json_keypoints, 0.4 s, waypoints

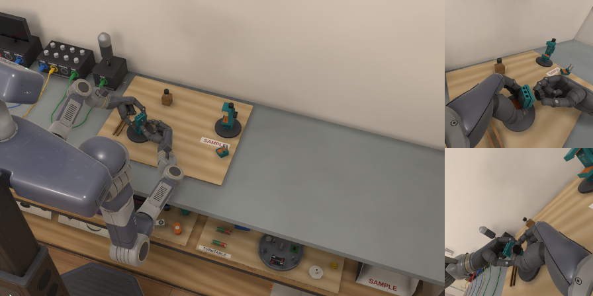R 521 -100 909, 31 95 0, 95 -31 0, 9, tips 16 30 124, 16 64 125, 6 45 63, -10 43 55, -22 42 50. L 544 -55 884, -25 -64 -73, -93 36 1, 28, tips 15 -25 124, 24 -66 125, 7 -68 125, -10 -43 56, -22 -42 51. Base. Camera -529 -680 2255, 60 17 -78, 31 -95 3
{"right": {"points": [483.6, -213.9, 908.5, 507.2, -95.4, 908.8, 535.1, -104.6, 908.7], "thumb": [16.4, 29.7, 124.0], "index": [16.1, 63.6, 125.4], "middle": [6.5, 44.6, 62.8], "ring": [-10.1, 43.2, 55.4], "little": [-21.9, 41.9, 50.5]}, "left": {"points": [574.8, 20.8, 971.5, 522.1, -46.9, 884.3, 566.5, -64.1, 883.8], "thumb": [15.2, -24.9, 124.3], "index": [24.0, -66.4, 124.8], "middle": [7.0, -68.5, 125.4], "ring": [-10.3, -43.1, 56.0], "little": [-22.0, -41.5, 50.8]}, "base": [0.0, 0.0, 0.000]}

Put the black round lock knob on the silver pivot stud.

{"right": {"points": [483.7, -213.8, 908.6, 511.7, -96.7, 908.7, 530.7, -103.0, 908.7], "thumb": [18.2, 46.7, 118.9], "index": [18.1, 47.6, 120.3], "middle": [6.5, 44.6, 62.7], "ring": [-10.2, 43.5, 55.2], "little": [-21.1, 41.0, 51.1]}, "left": {"points": [573.2, 18.5, 969.6, 527.4, -52.1, 882.4, 557.8, -63.8, 882.1], "thumb": [16.1, -46.1, 118.3], "index": [23.4, -56.8, 122.0], "middle": [6.3, -57.5, 121.4], "ring": [-10.5, -43.4, 55.8], "little": [-21.5, -41.5, 50.7]}, "base": [0.0, -0.1, 0.000]}
